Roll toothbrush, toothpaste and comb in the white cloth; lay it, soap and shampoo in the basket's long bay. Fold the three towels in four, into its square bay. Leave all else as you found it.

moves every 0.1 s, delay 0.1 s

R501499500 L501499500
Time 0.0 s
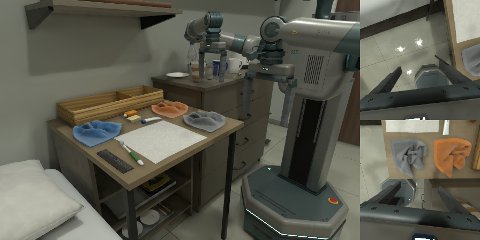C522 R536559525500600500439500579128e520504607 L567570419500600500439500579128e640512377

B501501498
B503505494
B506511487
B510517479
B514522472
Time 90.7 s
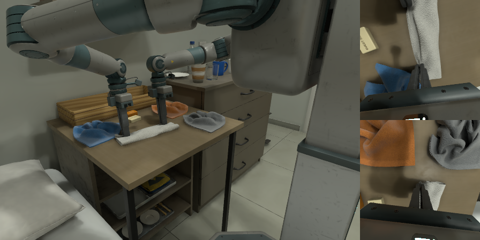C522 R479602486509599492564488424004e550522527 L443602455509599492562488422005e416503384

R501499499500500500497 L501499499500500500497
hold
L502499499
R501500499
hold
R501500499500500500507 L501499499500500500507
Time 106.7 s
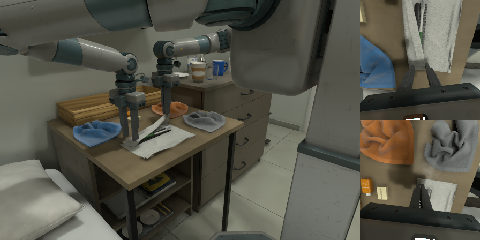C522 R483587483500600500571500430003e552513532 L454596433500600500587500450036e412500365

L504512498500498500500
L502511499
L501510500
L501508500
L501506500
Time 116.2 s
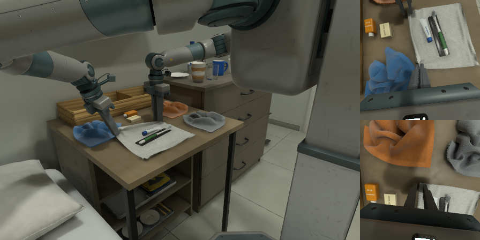C522 R472599493500600500572500431024e549517528 L436596447526593527573500431003e412504349

R501481500
R500484496499499501500
R500487490498498502504
R499490481497497503500
R499491472497497503500
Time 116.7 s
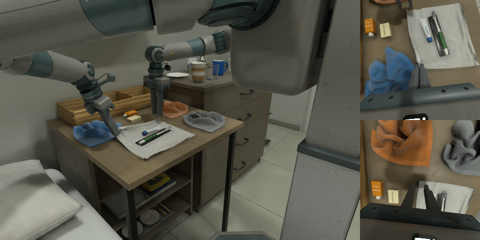C522 R472592492499600499573500432028e549514529 L436596447526593527573500431003e412504349

R498493462497497503500
R497494453497497503504
R496495445497497504500
R496496443497497504500
R498497457
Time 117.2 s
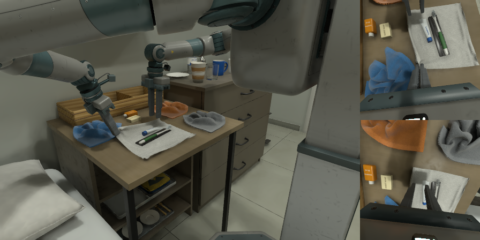C522 R470590474494600494576501435032e543517525 L436596447526593527573500431003e412504349

Re490501493
Le499497503
R501500499499500500500
hold
R501499500
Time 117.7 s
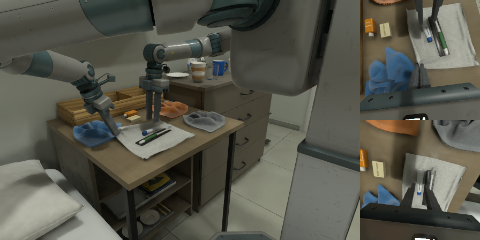C522 R470590466493599493577501436032e541517524 L436596447526593527573500431003e412503350

hold
R499502496501499499500
R494507491503497497500
R490512487505496495500
R489514486507495495500
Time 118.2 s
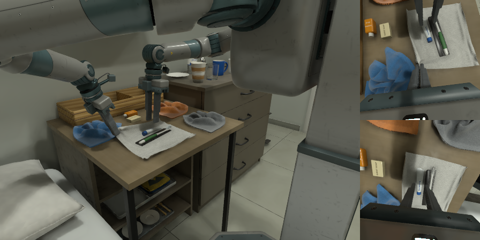C522 R468591464495600494578500437032e537518520 L436596447526593527573500431003e412503350

R492514490506496496500
R497514494504497497500
R500513498
R502512499
R501511500
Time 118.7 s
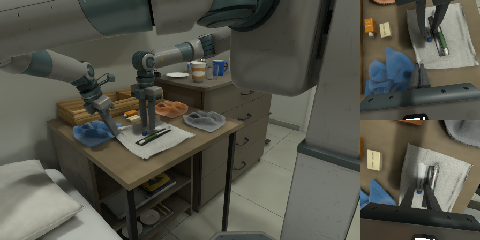C522 R466597461500600500581500441032e531519515 L436596447526593527573500431003e412503350

R501510500500500501500
R500507500
R501504500
hold
hold
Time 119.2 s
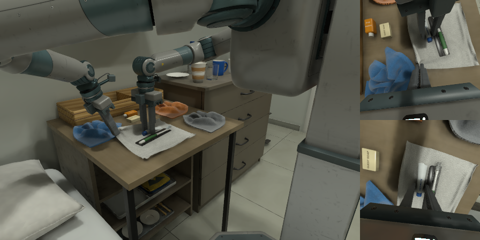C522 R465601461500600500581500441032e531521514 L436596447526593527573500431003e412503350

hold
R501499500500500500497
R501499500500500500496
R501499500500500500497
hold
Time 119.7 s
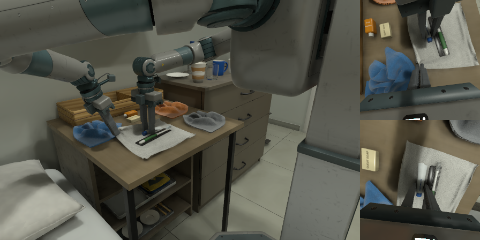C522 R465601461500600500581500441026e531521514 L436596447526593527573500431003e412503350

R501499500500500500497
hold
R501499500500500500497
hold
hold
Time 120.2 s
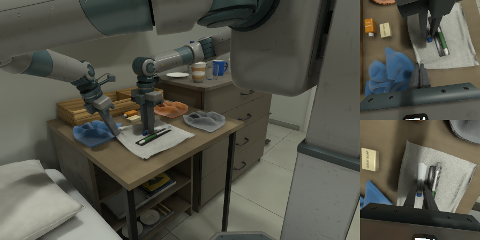C522 R465601461500600500581500441021e531521514 L436596447526593527573500431003e412503350

hold
R502494499500500500497
R502489499500500500496
R502486498500500500508
R502488498
R503492495
R504495492
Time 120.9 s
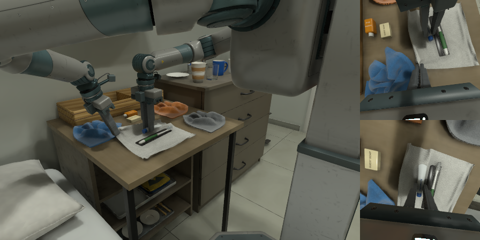C522 R466598461500600500581500441020e531519514 L436596447526593527573500431003e412503350

R507497488
R508498486
R509499486500499500500
R508499488
R506500492
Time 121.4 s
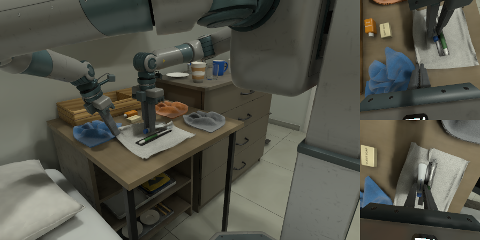C522 R468597456500600500581500441020e530520513 L436596447526593527573500431003e412503350

R504501495
R502503498
R501504499
R501503499
hold
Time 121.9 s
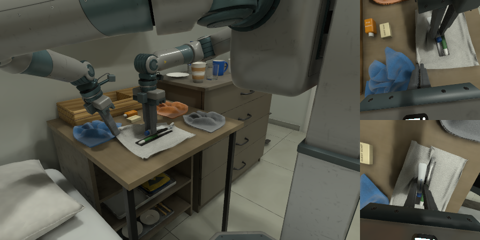C522 R469598454500600500581500442020e530521513 L436596447526593527573500431003e412503350

hold
hold
R502499500500500501507
hold
hold
R501500500500500500507
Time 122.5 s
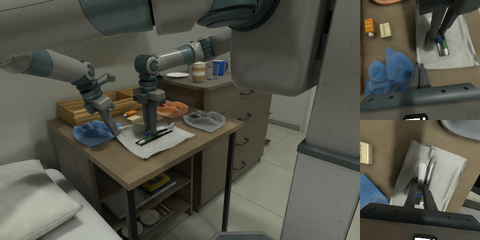C522 R469598454500600500581500442020e530521513 L436596447526593527573500431003e412503350

R501500500500500500510
R500500500500500500505
hold
R501499501
hold
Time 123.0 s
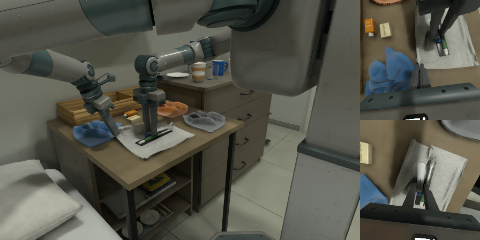C522 R469598454500600500581500442024e530521512 L436596447526593527573500431003e412503350

hold
R501498500500500500505
hold
R501496500
R501494500
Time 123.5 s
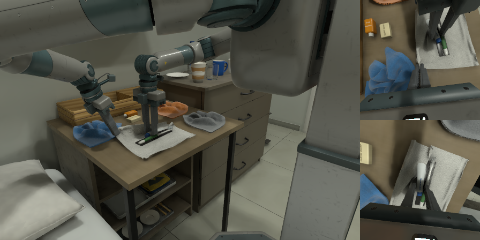C522 R469598454500600500581500442029e530521513 L436596447526593527573500431003e412503350

R501490500500500500503
R502486501
R502481501
R502477501
R502479501
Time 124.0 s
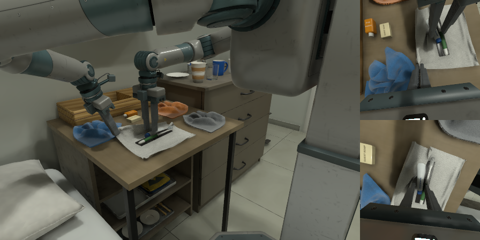C522 R469593454500600500581500442032e529518514 L436596447526593527573500431003e412503350

R502486500
hold
hold
R501499500
hold
R501499501500500500532
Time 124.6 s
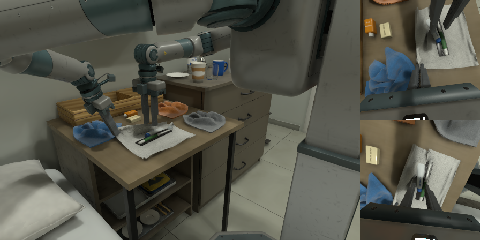C522 R469589454500600500581500442032e529516514 L436596447526593527573500431003e412503350

R497500504500503500500
R494500507500505500540
R491501508500507500531
R492502508500508501540
R494503506500508501531
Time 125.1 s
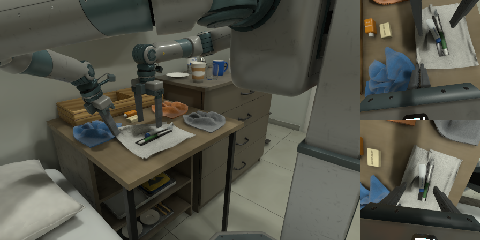C522 R467589456500600500579500438095e529516514 L436596447526593527573500431003e412503350

R496505505500508501500
R498510503
R499516502500503500500
R500521500
R500523499
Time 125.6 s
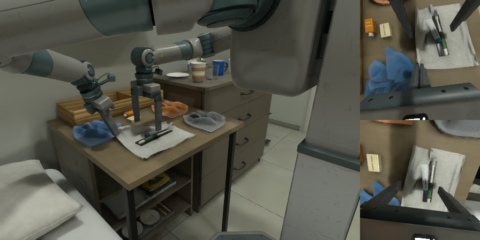C522 R465594458500600500572500431126e529519513 L436596447526593527573500431003e412503350

R501520499
R501516501
R501510500
R501507500
hold
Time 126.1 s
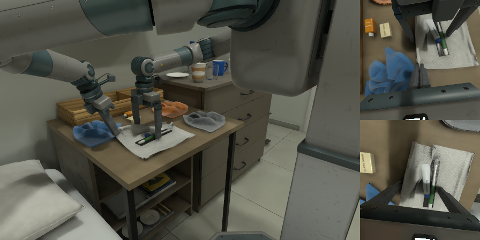C522 R465601458500600500572500431126e530523512 L436596447526593527573500431003e412503350

hold
R501500500
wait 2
R499499502
R497499504
R495499506
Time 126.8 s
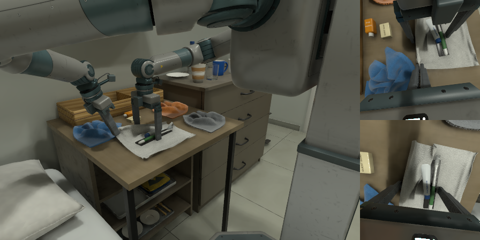C522 R465602458500600500572500431126e530523512 L436596447526593527573500431003e412503350

R495499507
R494499507
R494499507
R494499506
R495499506
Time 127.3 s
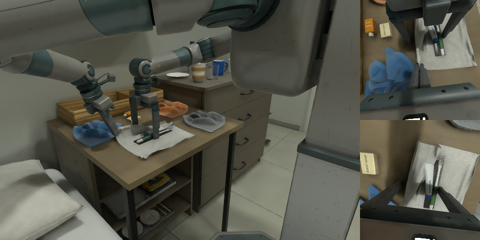C522 R462602461500600500572500431126e529522511 L436596447526593527573500431003e412503350

R495499506
R495499506
R494499506
R495499506
R496499505
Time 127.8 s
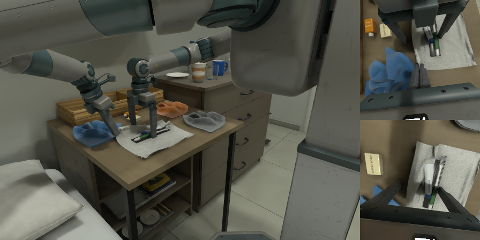C522 R459602464500600500572500431126e528522511 L436596447526593527573500431003e412503350

hold
hold
hold
R502494499
R503489499
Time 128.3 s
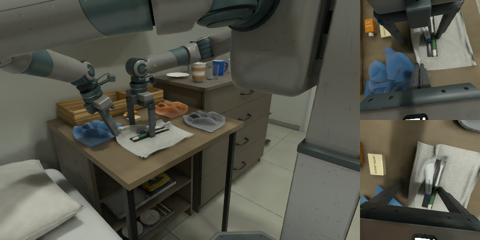C522 R458602464500600500572500431126e528521511 L436596447526593527573500431003e412503350

R503484499
R504482501500500500497
R505478505
R507475511500500500497
R510475517500500500497
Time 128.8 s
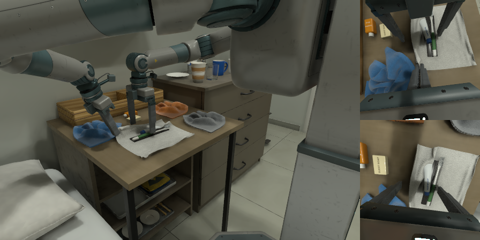C522 R459596465500600500572500431123e529518513 L436596447526593527573500431003e412503350

R512479524500500500497
R516486528500500500497
R520493530500500500497
R523498532500500500497
R524500533500500500497
